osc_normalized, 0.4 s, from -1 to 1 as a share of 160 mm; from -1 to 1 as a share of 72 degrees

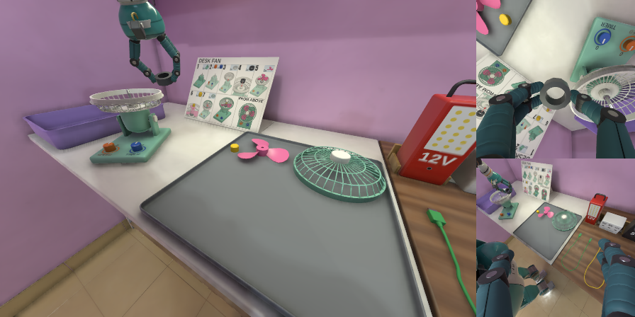R 307 -188 426, 39 64 -67, 79 -60 -11, 126, tips 0 -75 146, 12 74 147, -12 74 147. L 366 566 220, 27 22 -94, -83 54 -11, 37, tips 0 29 145, 12 -26 147, -12 -26 146. Base. Head 46 32. Camera 170 64 258, 59 61 -53, 72 -70 0

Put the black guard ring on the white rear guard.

[0.000, 0.000, 0.000, 0.000, 0.000, 0.000, -1.00, 0.000, 0.000, 0.000, 0.000, 0.000, 0.000, 0.000, 0.000, 0.000, -0.290, 0.553, 0.054, -0.183, 0.113, 0.333, 0.64, 0.000, 0.000, 0.000, 0.000, 0.000, 0.000, 0.000, 0.000, 0.000, 0.000, 0.000, 0.000, 0.000, 0.000]
